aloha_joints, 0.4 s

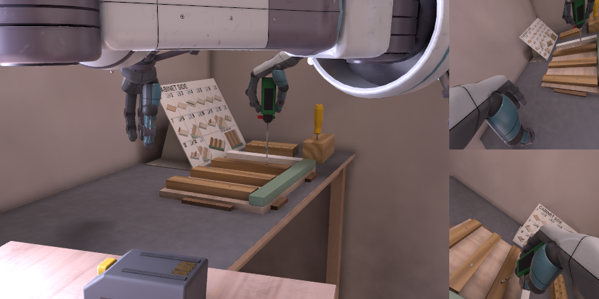R joints 122 69 -102 130 61 -61 51, 615 -234 1071, 3 -3 -100, 95 30 2, 37, tips 11 28 152, 31 81 154, 7 91 155. L joints 113 83 -92 138 68 -58 37, 532 278 1064, 0 0 -100, -91 40 0, 60, tips 21 -18 154, 29 -98 155, 6 -98 154. Torso joints 487. Base. Camera -310 905 1259, 68 -70 -21, -72 -69 0
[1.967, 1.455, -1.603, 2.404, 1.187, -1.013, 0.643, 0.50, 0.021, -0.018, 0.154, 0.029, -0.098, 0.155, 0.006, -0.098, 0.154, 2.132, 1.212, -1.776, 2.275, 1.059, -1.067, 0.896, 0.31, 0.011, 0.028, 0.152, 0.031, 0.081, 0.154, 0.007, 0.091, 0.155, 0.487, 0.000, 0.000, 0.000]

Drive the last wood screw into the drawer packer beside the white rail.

[1.967, 1.455, -1.603, 2.405, 1.187, -1.012, 0.643, 0.50, 0.022, -0.018, 0.154, 0.029, -0.098, 0.155, 0.006, -0.098, 0.154, 2.112, 1.212, -1.782, 2.280, 1.024, -1.061, 0.909, 0.19, 0.016, 0.061, 0.143, 0.029, 0.062, 0.148, 0.007, 0.076, 0.150, 0.487, 0.000, 0.000, 0.000]
